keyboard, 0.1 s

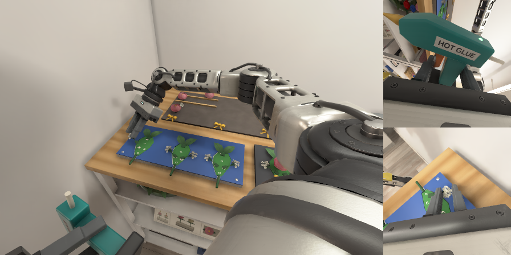R -203 362 404, -53 71 -47, -67 0 75, 21. L -151 305 85, 69 17 71, 12 -99 12, 53. Base. Head -46 40. Camera 1279, 0 64 77, 100 0 0

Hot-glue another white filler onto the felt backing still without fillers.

R> f6 x4 L> x1
